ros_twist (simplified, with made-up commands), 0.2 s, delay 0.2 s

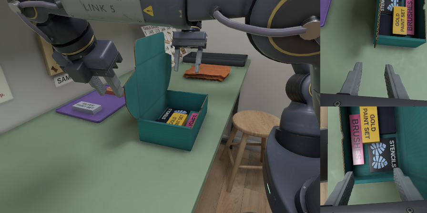R 456 -156 173, 3 36 -93, 100 -7 0, 62. L 561 169 209, -4 -51 -86, -100 6 1, 35. Base. Camera 318 533 371, 30 -85 -44, -95 -31 -4

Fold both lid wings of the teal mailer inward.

right_twist: {linear: {x: 0.027, y: -0.206, z: 0.069}, angular: {x: -0.25, y: 0.04, z: 0.00}}
right_gripper: {position: 0.062}
left_twist: {linear: {x: -0.003, y: -0.025, z: -0.003}, angular: {x: 0.00, y: 0.00, z: 0.00}}
left_gripper: {position: 0.035}
cmd_vel: {linear: {x: 0.000, y: 0.000}, angular: {z: 0.00}}
